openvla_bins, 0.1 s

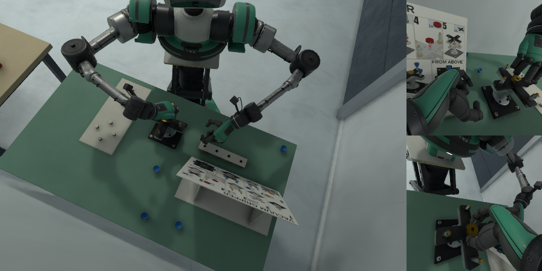R -159 -74 939, -8 38 92, 85 -46 27, 32, tips 15 24 124, 24 71 125, 6 72 125, -10 40 66, -21 39 59. L -1 -19 958, -76 -5 65, 38 -85 37, 24, tips 16 -20 107, 17 -74 107, 7 -44 74, -9 -40 66, -21 -39 59. Base. Camera 1004, 8 -37 -92

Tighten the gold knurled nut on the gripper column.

128 128 128 129 127 126 80 128 129 128 128 128 128 128 128 128 128 128 128 128 128 128 128 128 128 128 128 128 64 128 128 128 128 128 128 128 128 128 128 128 128 128 128 128 128 128 128
